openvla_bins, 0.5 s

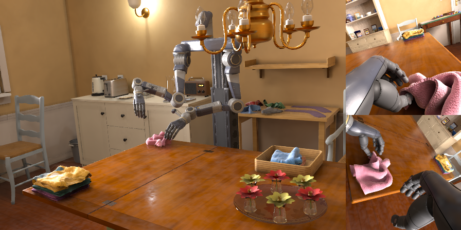R -198 2 2318, 8 99 11, 13 10 -99, 49, tips 15 15 125, 21 79 125, 4 79 126, -13 80 122, -27 82 110. L -32 137 2158, -48 88 -6, 33 24 91, 22, tips 15 -29 124, 21 -65 126, 4 -67 126, -12 -65 122, -28 -67 110. Base. Camera 1362, -7 -98 -19

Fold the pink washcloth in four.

128 128 128 128 128 128 131 128 128 128 128 128 128 128 128 128 128 128 128 128 128 128 129 129 132 128 128 128 24 128 125 128 128 132 128 128 132 128 128 134 128 128 135 128 128 128 128
